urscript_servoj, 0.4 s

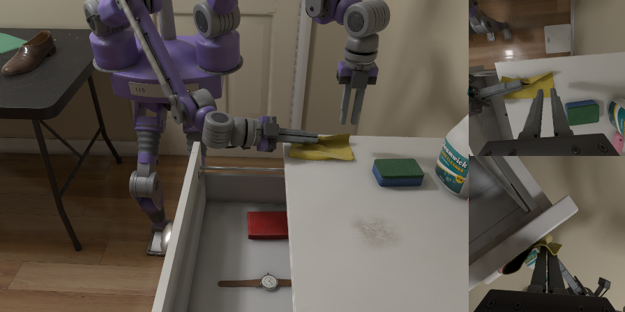R joints -38 61 131 77 60 -50, 394 452 229, -17 97 -17, -75 -1 66, 2. L joints 40 27 108 6 83 -39, 398 532 289, 0 0 -100, -1 100 0, 14. Torso joints 274. Camera 1269 314 797, -81 -5 -58, -6 100 -1
servoj([-0.6704, 1.0698, 2.2842, 1.3456, 1.0539, -0.8705]) # right
rq_move(248) # right
servoj([0.6917, 0.4718, 1.8896, 0.0965, 1.4559, -0.6831]) # left
rq_move(211) # left
set_torso([0.274])

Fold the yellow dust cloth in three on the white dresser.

servoj([-0.6427, 1.1501, 2.2237, 1.4275, 1.1481, -0.2957]) # right
rq_move(251) # right
servoj([0.6854, 0.4888, 1.8926, 0.0956, 1.4554, -0.6768]) # left
